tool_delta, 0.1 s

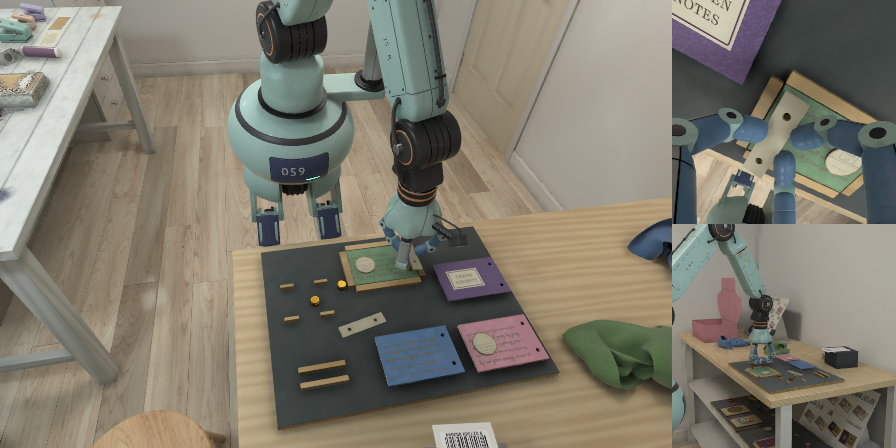R 153 570 476, 7 100 0, -98 7 -19, 19, tips 0 -22 134, 11 8 132, -15 9 132. Base. Camera 615, 3 72 69, 100 -4 0

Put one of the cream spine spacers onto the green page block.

R500501497500500500582t500457513i544524515m455525515 B500500500
